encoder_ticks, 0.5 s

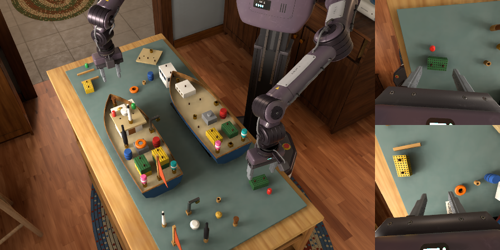R joints 103 77 -122 77 -71 7 42, 428 -556 102, 0 0 -100, -74 67 0, 50. L joints 90 6 -125 41 -65 26 -6, 638 144 81, 0 0 -100, 69 -73 0, 72. Torso joints 823. Base. Camera 1394 213 1135, -61 -27 -75, -39 92 -1
3216,2928,661,2922,1237,2128,2525,50,3075,2117,629,2518,1307,2339,1984,72,823,0,0,2048

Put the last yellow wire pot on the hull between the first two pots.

3086,2763,612,2511,1302,2346,2358,50,3077,2119,630,2522,1306,2338,1984,72,822,0,0,2048
